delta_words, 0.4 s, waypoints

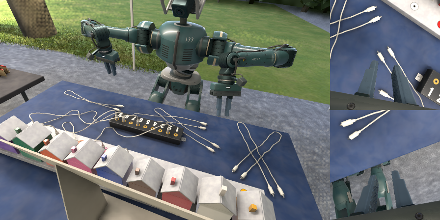R -254 423 842, 8 98 17, -90 -1 44, 24. L 267 426 546, 3 90 -43, -100 0 -7, 24. Base. Camera 597, 4 62 79, 100 -7 0

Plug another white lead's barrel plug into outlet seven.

R near 1 L right 0 B500569500
